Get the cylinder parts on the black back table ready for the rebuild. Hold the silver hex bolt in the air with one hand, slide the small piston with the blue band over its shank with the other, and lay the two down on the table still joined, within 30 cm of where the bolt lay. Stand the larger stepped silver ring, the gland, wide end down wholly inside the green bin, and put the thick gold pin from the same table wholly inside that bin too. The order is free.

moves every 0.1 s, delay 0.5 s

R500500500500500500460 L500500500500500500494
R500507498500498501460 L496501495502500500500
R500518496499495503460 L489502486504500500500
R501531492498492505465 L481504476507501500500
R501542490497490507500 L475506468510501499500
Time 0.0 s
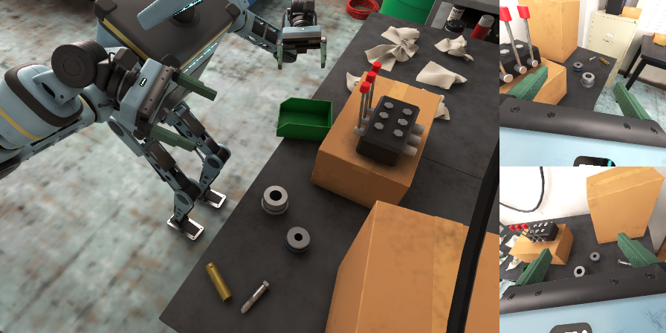C553 R482606355589540480475507403110e372629351 L540647449493522403401512510110e540698548

R501549488497488509500 L472507463512501499500
R501550487497487509500 L471507462513501500500
R503549485497487509500 L473511461513502500500
R506548483497487509500 L477516460513502499500
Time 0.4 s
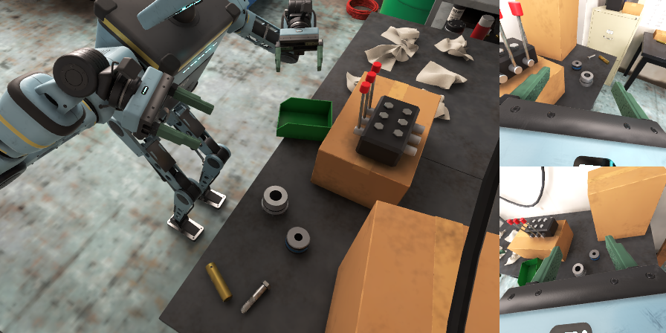C553 R482612354589542484480505402065e373633349 L536648445493526404401512511104e542697545

R509548481497487510500 L482522460514501499500
R510546480496487510500 L488526461514501499500
R510539482496489508500e495479499 L494526467512502500500
R507528485498493505500e502490498 L498521476509501500500
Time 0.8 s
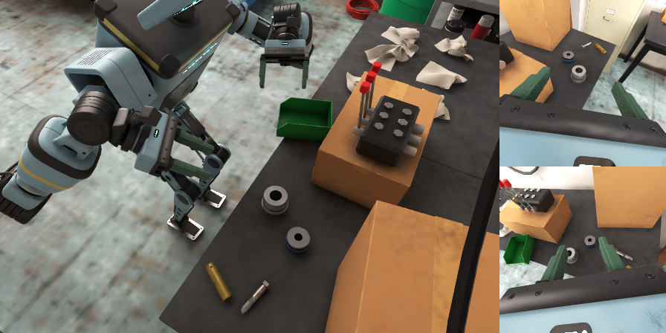C553 R483635347584555500500499400052e381658345 L523652426491545411402510515104e549687520

R506521488498494504500e515513496 L500517482507501500500
R507520489498494504500 L501516483506501500500
R510526485498492506500 L503523479508501500500
R513534480497490508500 L505530473510501499500
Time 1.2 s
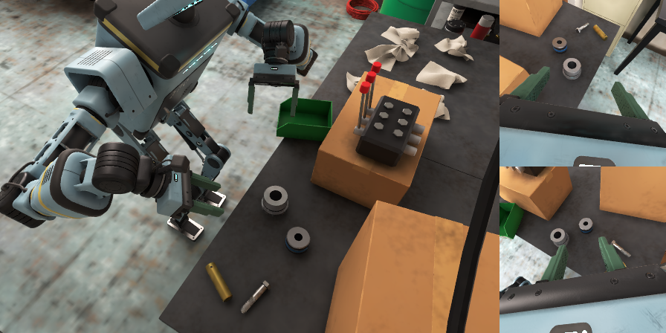C553 R488655339574566512520495402052e381656345 L517663410489562422402507519104e547681503

R516540477497488509500 L507536469511501499500
R517541476497487509500 L508537468512501500500
R517541476496487509500 L508537469512501500500
R516540475496488509500 L507535471511501499500
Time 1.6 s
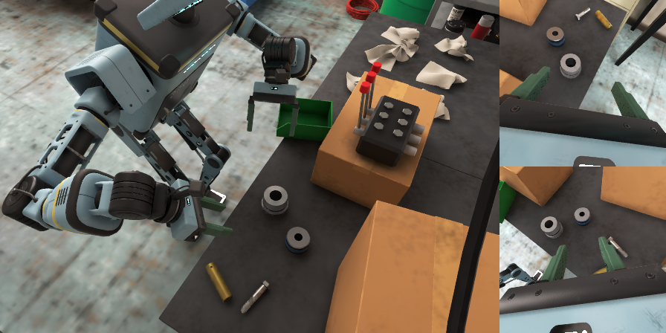C553 R490663334569571516528495404052e385660344 L517669402489569429402506521104e546680498

R515539474496488509500 L506529475509501499500
R515538475496489508500 L505521481507500499500
R512532479496490507500 L504513489504500500500
R509524484497493505500 L502505496501500500500
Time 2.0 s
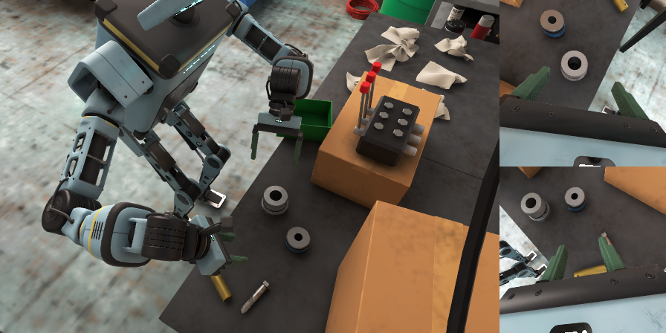C553 R497680324555580525546496412052e402669342 L520685389488581443403502524104e541678488

R505514489498496503500
R502506495
hold
hold
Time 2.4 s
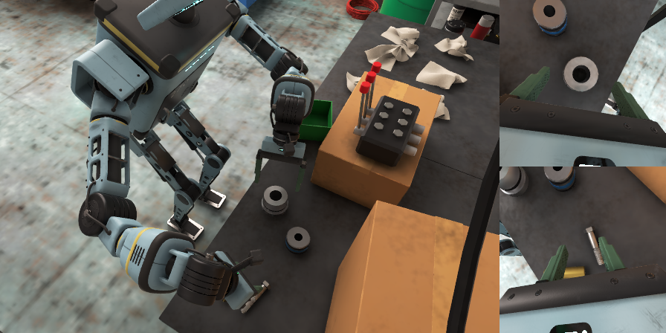C553 R504697313539587530562499422052e421671342 L522697379488588454403500525104e535674478

hold
R501508501499499498481 L499506497500497500500
R502516502497497497500 L497512494500495500500
R502522503497497497500 L497518493501495500500
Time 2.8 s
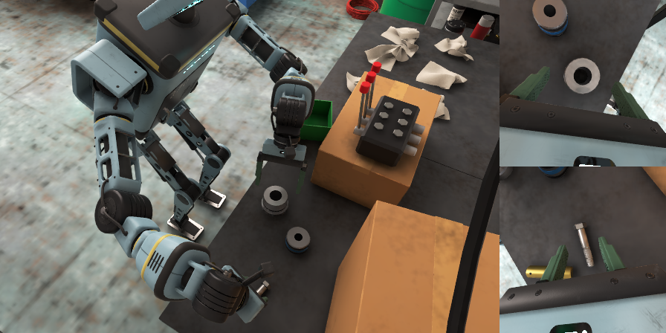C553 R506702310534589531567500426052e431669343 L522697379488588454403500525104e534674477

R503524503499498497500 L499520494
R503522503 L499519496500499500500e493511499
R503517502 L499516498
R501509501 L499509499
hold
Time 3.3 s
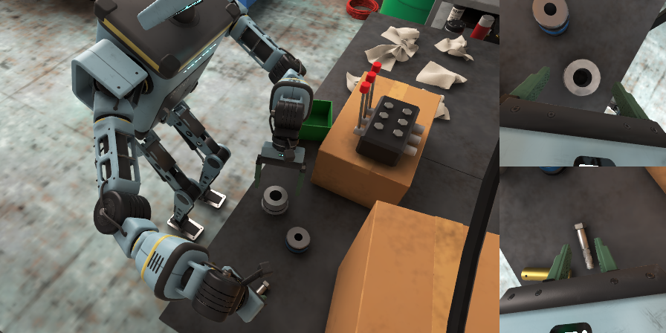C553 R506706310535589529568497427033e429672343 L522700377490588454402500521104e533675476

L500500500
hold
hold
R500502500499500501467 L501500500500500500460
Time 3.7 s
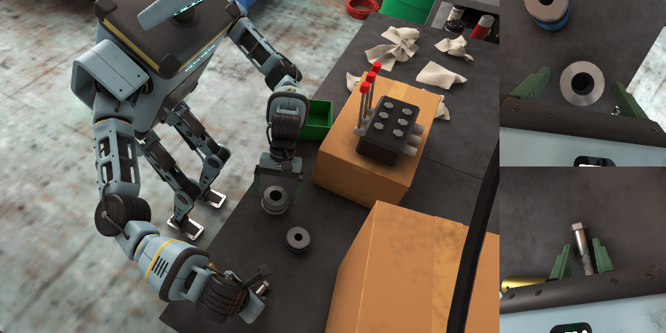C553 R508715311537588529569495428033e429676345 L521708375491588454402500519104e531679475

L500500500500500500460
R501501499500500500500 L500500499500500500460
L500500499500500500460
R500501500 L500500500500500500460
L500500500500500500490
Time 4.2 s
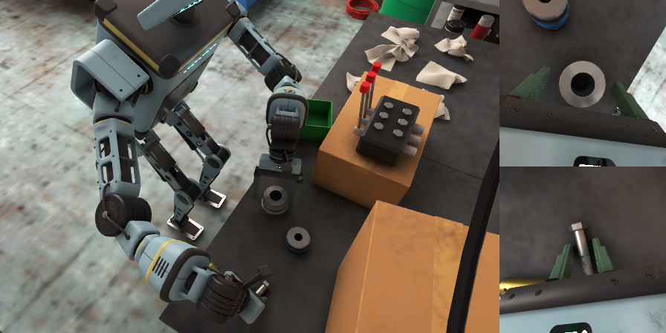C553 R508715311537588529569494428032e429676345 L521709375491588454402500519104e530679475

L500500500500500500490
L500500500500500500490
hold
hold
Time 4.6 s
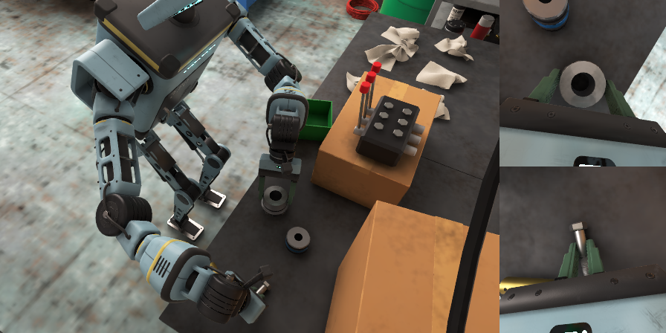C553 R508715311536589529569495428015e429676345 L521709375491588454402500518074e530679475

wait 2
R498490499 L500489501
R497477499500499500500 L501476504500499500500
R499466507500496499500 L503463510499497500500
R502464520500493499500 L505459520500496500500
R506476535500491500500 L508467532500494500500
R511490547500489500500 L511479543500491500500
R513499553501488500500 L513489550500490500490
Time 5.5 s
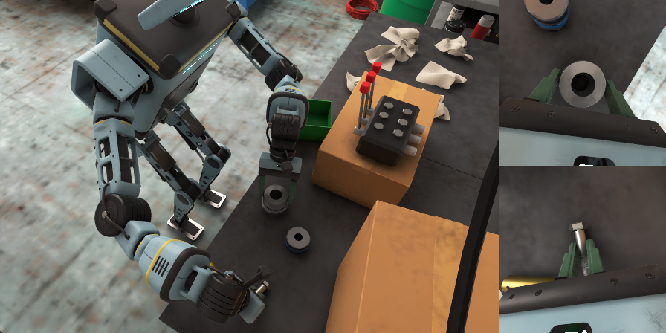C553 R507712311536589529570495428015e429675344 L521706376491588454402500518073e531678475

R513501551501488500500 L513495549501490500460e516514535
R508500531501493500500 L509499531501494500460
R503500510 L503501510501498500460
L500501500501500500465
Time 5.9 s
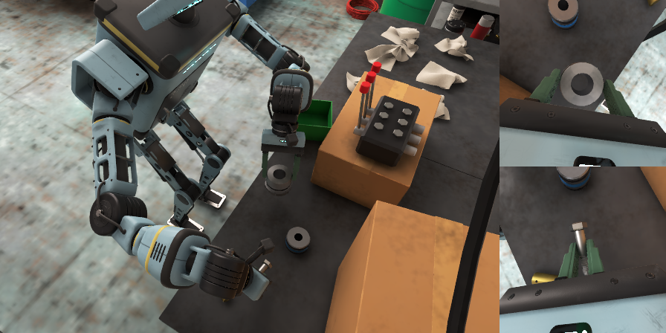C553 R509701322533589532577494437015e427672343 L524691386495588453401500510063e537674480

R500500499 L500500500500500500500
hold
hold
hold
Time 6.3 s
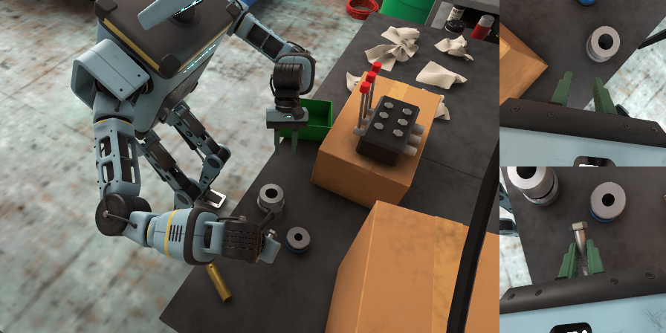C553 R513701339529589536585494447015e429676345 L529688402501588452400500499028e544679493

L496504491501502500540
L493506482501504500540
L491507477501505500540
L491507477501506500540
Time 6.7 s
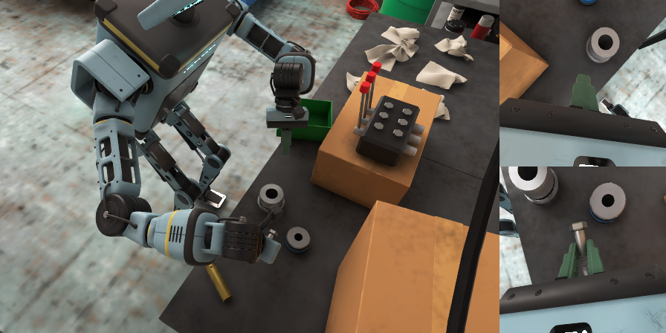C553 R513701339529588537585494447015e429676345 L529688402501588452400500499000e544679494

R500499501 L490508478501506500540
L490508478501505500540
L491508477501505500540
L491508477500505500527
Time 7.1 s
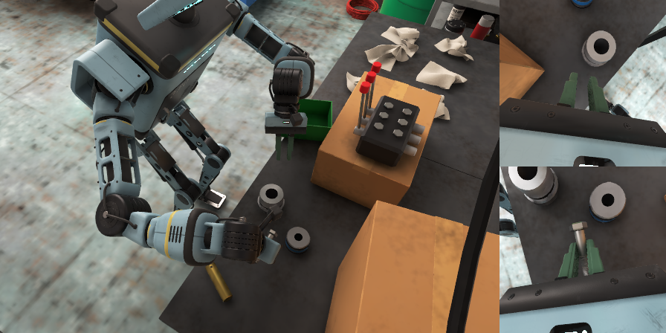C553 R513701338529588537585494447015e429676345 L527690397499588453400500503026e543678490

L492510479500505500500
L493513482501504500500
L495518488500503500500
L498523494
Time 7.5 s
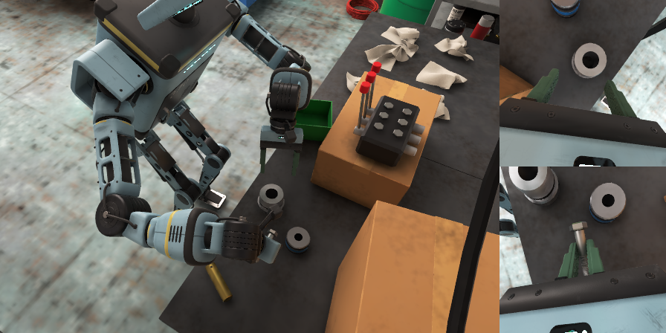C553 R513701339529588537585494447015e429676345 L522694387495590456401500511084e538676482

L499523497
L500519498
L500511499
L500504500
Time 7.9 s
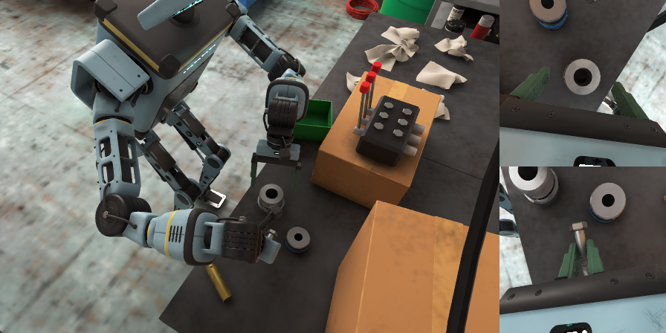C553 R513701339529588537585494447015e429676345 L519699379492590457402500518104e533674475

hold
hold
L500500500500500500460
L500500500500500500460
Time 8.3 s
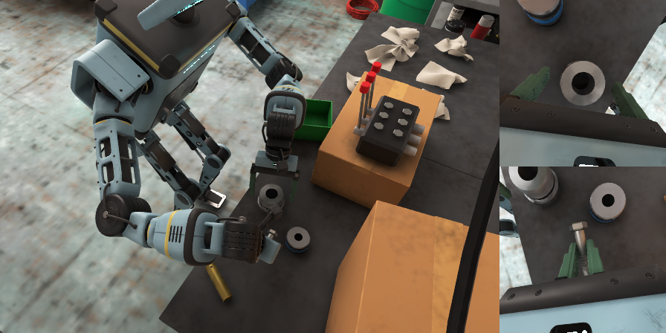C553 R513701339529588537585494447015e429676345 L519708377492590457402500519104e531678475

L500500500500500500460
L500500500500500500460
L500500500501500500490
L500500500500500500490
L500500500500500500490
